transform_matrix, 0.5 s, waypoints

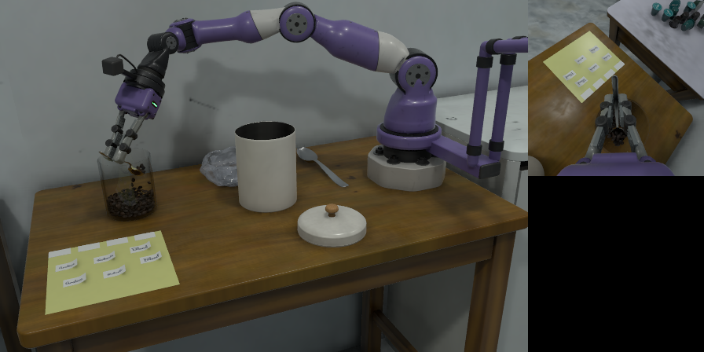R 540 -35 125, 53 40 -75, 72 -68 15, 7. Camera 566 821 419, -29 -87 -39, -94 33 -4
matrix: 0.446 0.722 0.529 0.540 0.621 -0.675 0.398 -0.035 0.644 0.151 -0.750 0.125; gripper: 0.007

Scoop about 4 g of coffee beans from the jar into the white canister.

matrix: 0.342 0.843 0.415 0.536 0.853 -0.464 0.240 -0.014 0.395 0.272 -0.878 0.124; gripper: 0.000
